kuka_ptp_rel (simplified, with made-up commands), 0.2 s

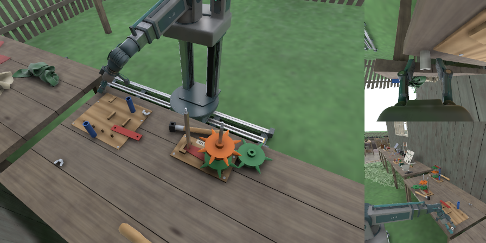R joints 8 78 32 46 -39 -57 69, 648 -201 792, 33 -58 -75, 87 50 0, 50. Torso joints 583. Base. Camera 1124 645 1465, -53 -38 -76, -51 86 -7

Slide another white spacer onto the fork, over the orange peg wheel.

PTP_REL {A1 -0.03, A2 -0.07, A3 0.0, A4 0.0, A5 -0.06, A6 0.02, A7 0.10}
GRIP(10.4)
